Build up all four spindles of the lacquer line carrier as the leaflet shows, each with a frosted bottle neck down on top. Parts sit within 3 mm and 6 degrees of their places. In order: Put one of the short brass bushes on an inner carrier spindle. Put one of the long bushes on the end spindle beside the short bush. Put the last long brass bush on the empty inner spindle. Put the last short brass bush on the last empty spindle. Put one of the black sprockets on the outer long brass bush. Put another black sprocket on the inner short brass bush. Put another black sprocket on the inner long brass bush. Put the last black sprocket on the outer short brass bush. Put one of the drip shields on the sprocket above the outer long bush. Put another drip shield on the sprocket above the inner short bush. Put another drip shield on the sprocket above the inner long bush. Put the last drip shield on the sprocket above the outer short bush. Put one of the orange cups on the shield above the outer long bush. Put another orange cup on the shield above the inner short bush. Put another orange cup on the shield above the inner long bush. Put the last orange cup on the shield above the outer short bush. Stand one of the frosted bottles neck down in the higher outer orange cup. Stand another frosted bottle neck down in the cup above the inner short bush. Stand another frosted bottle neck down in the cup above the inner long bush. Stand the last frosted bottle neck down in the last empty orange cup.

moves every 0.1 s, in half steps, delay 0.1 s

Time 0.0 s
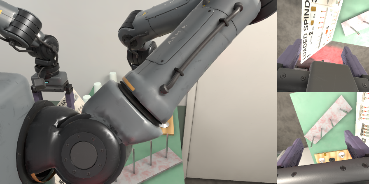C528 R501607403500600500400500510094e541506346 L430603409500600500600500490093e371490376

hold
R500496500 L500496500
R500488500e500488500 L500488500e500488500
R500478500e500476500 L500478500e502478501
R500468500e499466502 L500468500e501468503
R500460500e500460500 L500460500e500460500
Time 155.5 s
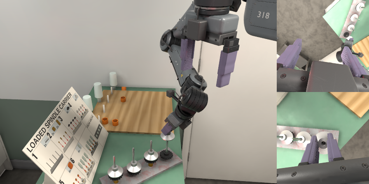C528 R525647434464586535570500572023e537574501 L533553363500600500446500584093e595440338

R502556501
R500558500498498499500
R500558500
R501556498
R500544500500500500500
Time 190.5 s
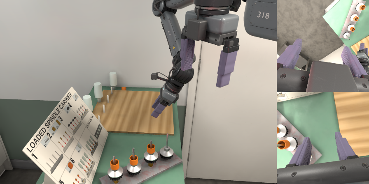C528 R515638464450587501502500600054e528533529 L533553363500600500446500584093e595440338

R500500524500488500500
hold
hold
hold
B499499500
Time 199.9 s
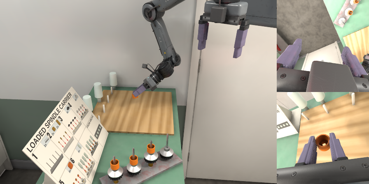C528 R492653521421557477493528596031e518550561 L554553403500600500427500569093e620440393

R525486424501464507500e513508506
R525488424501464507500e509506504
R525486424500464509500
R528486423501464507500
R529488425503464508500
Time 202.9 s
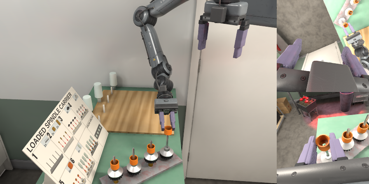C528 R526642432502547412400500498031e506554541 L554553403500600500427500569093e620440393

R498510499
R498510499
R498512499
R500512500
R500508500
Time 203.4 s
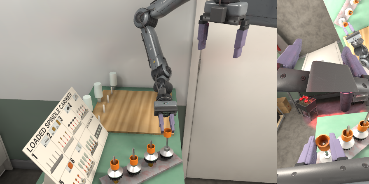C528 R526646432502547412400500498031e507556540 L554553403500600500427500569093e620440393

R500504500
hold
hold
R500522500
R500544500
R500554500
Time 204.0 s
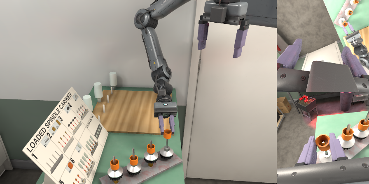C528 R526649432502547412400500498031e509559538 L554553403500600500427500569093e620440393

R499554502
R500546500
R500532500500500500516
R500516500
hold
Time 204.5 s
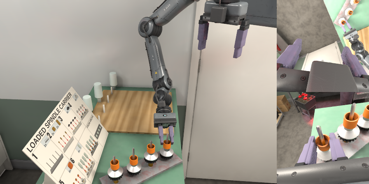C528 R526661432503547412400500497031e513566534 L554553403500600500427500569093e620440393

hold
hold
hold
hold
hold
R499490522
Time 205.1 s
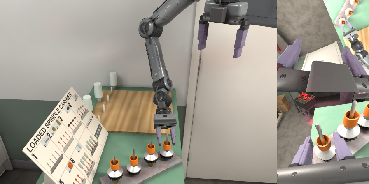C528 R526661432502547412400500497047e513566534 L554553403500600500427500569093e620440393

R498476543
R498464549e480460535
R496454538500500500503
R481458533502504501500
R462470540506506501507
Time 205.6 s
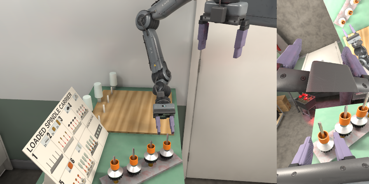C528 R523651444500548413400500499047e508555543 L554553403500600500427500569093e620440393

R442480553510508498500
R426486563512512499506
R420490572513514499500
R420492572513514499505
R418492571513514499500
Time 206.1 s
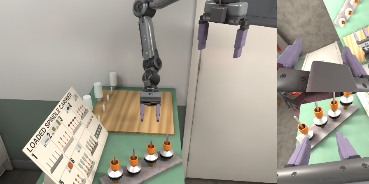C528 R503647462491558419401500511063e505541553 L554553403500600500427500569093e620440393

R424492569513512499500
R434492560512510499500
R445492550510510498506
R445494550510510498500
R435492557510510498500
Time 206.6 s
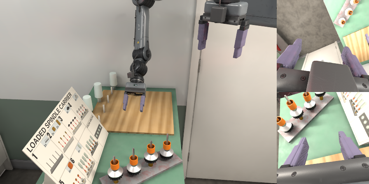C528 R487646477485566426402500520069e505530558 L554553403500600500427500569093e620440393

R427492566512512499500
R425492570512514497500
R430492563511512496500
R437492558510510498503
R443494554510510498500
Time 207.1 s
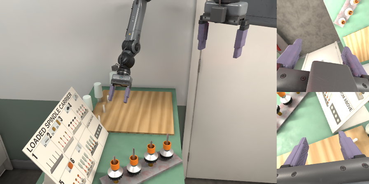C528 R466643496479574436405500532069e505523562 L554553403500600500427500569093e620440393

R444494552511510496500
R437490559511510496500
R426490568512512497500
R421490574513514495500
R422490573511514494500
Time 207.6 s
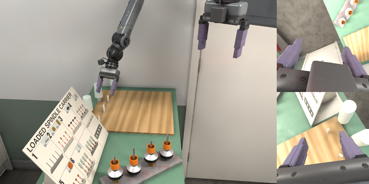C528 R449641511476581446409500541072e505520562 L554553403500600500427500569093e620440393

R425490572511514494500
R430492565511512494500
R443494554511510496500
R461496538508508497500
R481498518
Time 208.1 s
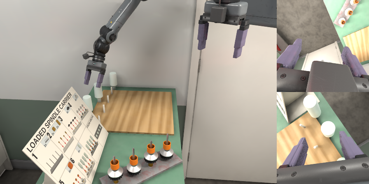C528 R432639527475586456414500551072e504522560 L554553403500600500427500569093e620440393

R494500504
hold
hold
R494520493
R489540486
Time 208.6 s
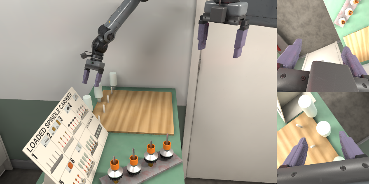C528 R431640528475587457414500551072e503524559 L554553403500600500427500569093e620440393

R488552477e487548461
R484552477
R483550475
R486550476
R489540480
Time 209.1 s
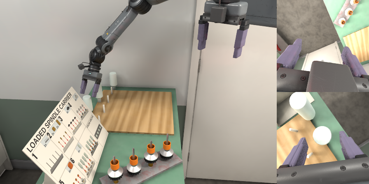C528 R427654521475587457414501551072e501539547 L554553403500600500427500569093e620440393

R491528485
R496516494
hold
hold
R500498500500500500461
hold
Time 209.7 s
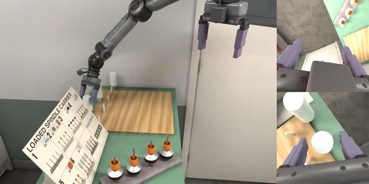C528 R426658519475587457414500551072e501544542 L554553403500600500427500569093e620440393

hold
hold
hold
hold
hold
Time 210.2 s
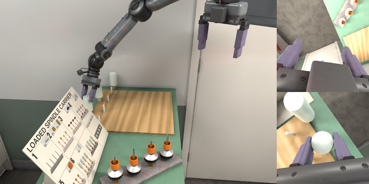C528 R426658519475587457414500551045e501544543 L554553403500600500427500569093e620440393

hold
R500476500
R501450498
R514426489
R536422472500498500500
R559436456500496500500
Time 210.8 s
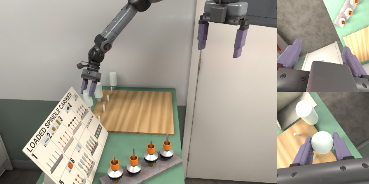C528 R430645516474587457414499551045e501528554 L554553403500600500427500569093e620440393

R576456442498494499500
R584470434498494499500
R580472433500494500500
R572472427
R564474419498496499500
